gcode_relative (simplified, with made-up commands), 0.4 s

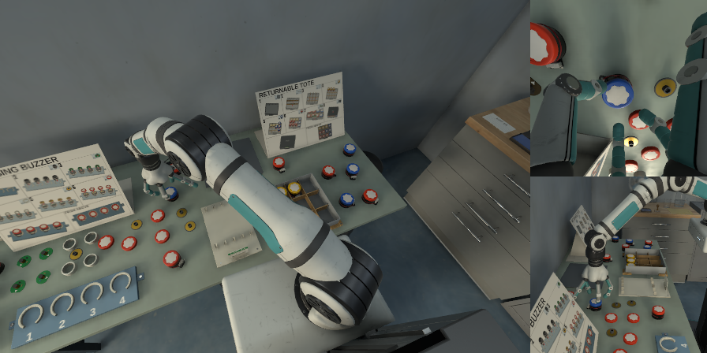R 630 364 873, 0 0 -100, -81 58 0, 62, tips 0 -39 146, 113 -37 129, 23 31 146, -23 31 147, -110 -35 132. Base. Camera 12 166 1687, 54 -19 -82, -33 -95 0

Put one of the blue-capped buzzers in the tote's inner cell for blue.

G91 G1 X2.2 Y-2.2 Z-25.7 A-0.2 B-0.2 C-0.8 S61.7
